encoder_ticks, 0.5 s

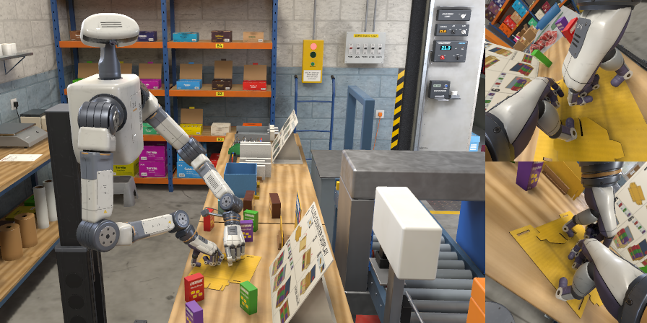R joints -3 15 -52 95 -24 -57 58, 361 -28 -1, 1 1 -100, 100 10 1, 27, tips 16 18 107, 16 76 108, 6 44 74, -10 40 66, -21 39 60. L joints 38 21 -81 71 83 -33 -55, 442 -26 16, 1 -10 -99, -9 99 -10, 32, tips 16 -14 108, 15 -80 110, 6 -44 74, -10 -40 66, -22 -39 60. Torso joints 912. Base. Camera 500 -1611 890, -1 96 -29, 100 1 1
2010,2222,1460,3134,1772,1395,2707,27,16,18,107,16,76,108,6,44,74,-10,40,66,-21,39,60,2485,2286,1129,2857,2997,1674,1423,32,16,-14,108,15,-80,110,6,-44,74,-10,-40,66,-22,-39,60,912,0,0,2048

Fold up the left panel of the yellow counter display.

2010,2220,1460,3115,1769,1403,2712,34,18,13,107,15,81,109,6,44,75,-10,40,66,-22,39,60,2489,2269,1140,2823,3021,1664,1392,33,16,-14,109,15,-79,110,6,-44,74,-10,-40,66,-21,-39,60,912,0,0,2048
